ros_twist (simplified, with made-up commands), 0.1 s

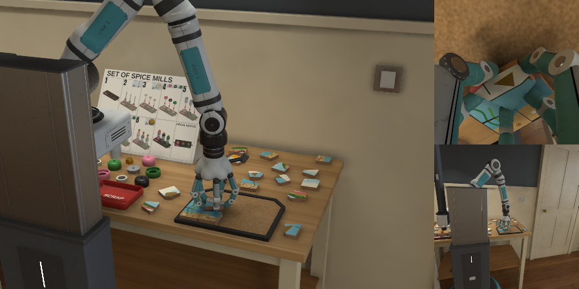R 167 -359 38, 0 0 -100, -99 10 0, 43, tips 0 -28 146, 34 -11 146, 16 22 146, -20 27 146, -35 -11 146. Base. Camera -1044 -851 781, 85 34 -40, 37 -93 -1

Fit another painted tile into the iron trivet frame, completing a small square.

twist: {linear: {x: -0.008, y: 0.007, z: 0.001}, angular: {x: 0.00, y: 0.00, z: 0.00}}
gripper: {position: 0.028}
thumb: {thumb_x: 0.000, thumb_y: 0.000, thumb_z: 0.000}
index: {index_x: 0.000, index_y: 0.000, index_z: 0.000}
middle: {middle_x: 0.000, middle_y: 0.000, middle_z: 0.000}
ring: {ring_x: 0.000, ring_y: 0.000, ring_z: 0.000}
little: {little_x: 0.000, little_y: 0.000, little_z: 0.000}
cmd_vel: {linear: {x: 0.000, y: 0.000}, angular: {z: 0.00}}
